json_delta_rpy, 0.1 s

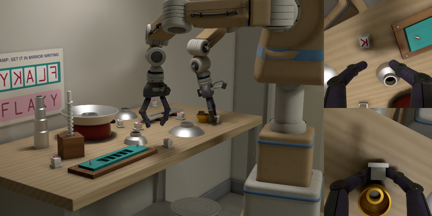R 332 -242 805, -27 -4 -96, -14 99 0, 22, tips 0 -19 146, 0 19 146. L 442 172 867, 0 0 -100, 58 81 0, 41, tips 0 29 146, 0 -28 146. Base. Camera -157 1746 1280, 34 -92 -21, -94 -34 1

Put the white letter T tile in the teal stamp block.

{"right": {"position": {"x": -3.6, "y": -2.0, "z": 3.9}, "rotation": {"roll": 1.1, "pitch": -4.9, "yaw": 4.1}, "grip": 0.06, "index": {"index_x": 0.0, "index_y": -2.0, "index_z": 0.0}}}
